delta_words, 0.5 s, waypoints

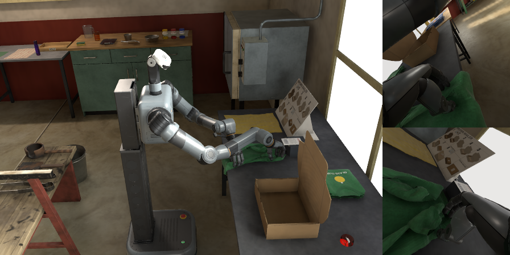R 447 1185 1757, 11 99 2, 74 -9 67, 40, tips 17 18 124, 26 75 125, 6 75 125, -15 75 121. L 199 1192 1716, 1 100 0, -35 0 94, 37, tips 17 -20 124, 26 -73 125, 6 -73 124, -15 -73 121. Base. Camera 1210, -2 48 87, 100 4 0

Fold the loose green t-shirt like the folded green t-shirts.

R down 4 tipaway 0 open 1t500500500i500501500m500500500r500499500 L down 3 tipaway 0 open 1t500500500i500499500m500500500r500500500 B500500500
